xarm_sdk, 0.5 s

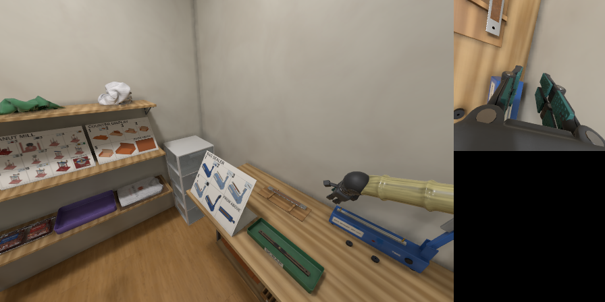R 911 -136 158, 63 6 -78, 74 -34 57, 37. Camera 130 45 688, 78 45 -43, 50 -87 0
arm.set_servo_cartesian([911.1, -135.7, 158.4, 143.6, -15.2, 76.1])
arm.set_gripper_position(278)

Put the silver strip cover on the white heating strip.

arm.set_servo_cartesian([932.2, -16.3, 153.0, 150.2, -15.5, 75.6])
arm.set_gripper_position(317)
